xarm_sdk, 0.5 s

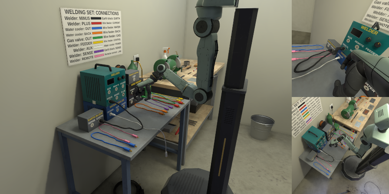R 472 58 941, 1 24 -97, 88 47 12, 26, tips 21 25 136, 21 88 139, 8 53 88, -13 48 78. Base. Camera -163 1213 1480, 43 -83 -37, -89 -46 0
arm.set_servo_cartesian([471.9, 58.5, 941.2, 172.7, -12.0, 119.5])
arm.set_gripper_position(193)
arm.move_thumb(21.0, 24.9, 136.3)
arm.move_index(20.9, 88.0, 138.9)
arm.move_middle(7.7, 52.5, 87.8)
arm.move_ring(-13.3, 48.5, 78.0)
base.move(0.0, 0.0, 0.0)

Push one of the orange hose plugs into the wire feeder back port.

arm.set_servo_cartesian([417.2, -33.9, 917.2, 170.2, -9.0, 136.9])
arm.set_gripper_position(255)
arm.move_thumb(20.4, 19.8, 133.7)
arm.move_index(20.2, 93.9, 136.7)
arm.move_middle(7.7, 52.5, 89.3)
arm.move_ring(-13.3, 48.4, 79.5)
